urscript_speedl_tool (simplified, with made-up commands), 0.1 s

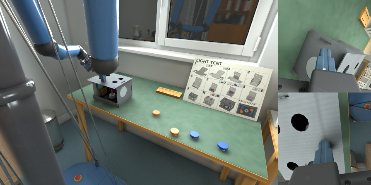R -208 364 846, 7 99 12, -52 14 -84, 0. L -265 400 1027, 69 71 -14, 69 -71 -15, 0. Base. Camera 528, 1 47 88, 100 -2 0

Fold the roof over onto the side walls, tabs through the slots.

right: speedl(in_tool([0.034, -0.018, -0.076, -0.12, 0.02, 0.00]), a=5)
right: rq_move(146)
left: speedl(in_tool([0.000, 0.000, 0.000, 0.00, 0.00, 0.00]), a=5)
left: rq_move(255)
set_base([0.000, 0.000, 0.00])
